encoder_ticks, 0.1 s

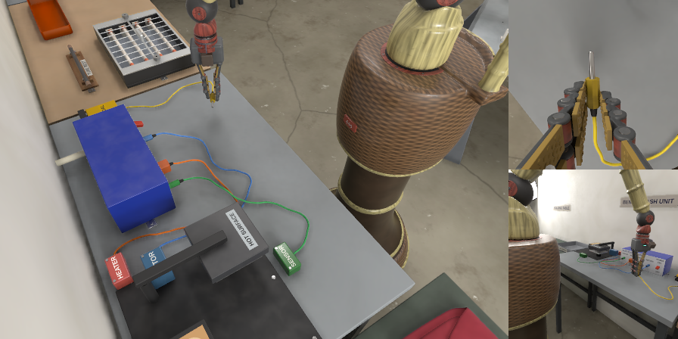R joints 30 31 31 88 0 29 -99, 530 -293 88, 0 -1 -100, 94 -35 0, 15. Torso joints 373. Base. Camera 787 594 802, -26 -58 -77, -91 42 -1
2392,2399,2400,3054,2043,2382,919,15,373,0,0,2048

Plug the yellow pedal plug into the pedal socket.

2354,2413,2391,3032,2054,2394,1061,9,373,0,0,2048
